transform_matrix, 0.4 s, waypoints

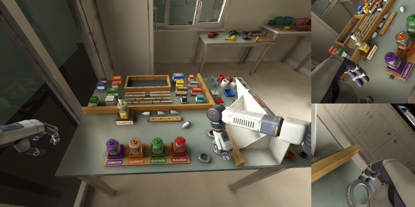R 402 -355 54, 0 0 -100, -93 -36 0, 51, tips 15 13 125, 24 78 125, 6 79 125, -10 40 60, -21 39 54. L 331 349 303, 0 0 -100, -87 50 0, 26, tips 15 -26 124, 23 -67 125, 6 -67 125, -10 -40 66, -21 -39 60. Base. Camera 131 -4 699, 70 -3 -72, -4 -100 0
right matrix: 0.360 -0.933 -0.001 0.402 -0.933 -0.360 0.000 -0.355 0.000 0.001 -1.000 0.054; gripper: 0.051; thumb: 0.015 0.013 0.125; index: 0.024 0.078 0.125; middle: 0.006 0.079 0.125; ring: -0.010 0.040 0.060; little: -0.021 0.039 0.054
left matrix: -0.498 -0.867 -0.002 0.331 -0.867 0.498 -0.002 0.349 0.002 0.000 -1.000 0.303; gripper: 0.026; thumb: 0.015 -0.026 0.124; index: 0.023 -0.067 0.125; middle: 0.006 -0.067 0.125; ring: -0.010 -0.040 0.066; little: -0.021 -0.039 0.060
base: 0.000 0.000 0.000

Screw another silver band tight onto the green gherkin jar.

right matrix: 0.425 -0.905 -0.001 0.407 -0.905 -0.425 -0.002 -0.280 0.001 0.002 -1.000 0.126; gripper: 0.037; thumb: 0.016 0.031 0.122; index: 0.023 0.069 0.124; middle: 0.006 0.068 0.123; ring: -0.010 0.041 0.057; little: -0.021 0.041 0.051
left matrix: -0.498 -0.867 -0.001 0.331 -0.867 0.498 -0.002 0.349 0.003 0.000 -1.000 0.303; ring: -0.010 -0.041 0.066; little: -0.021 -0.039 0.059
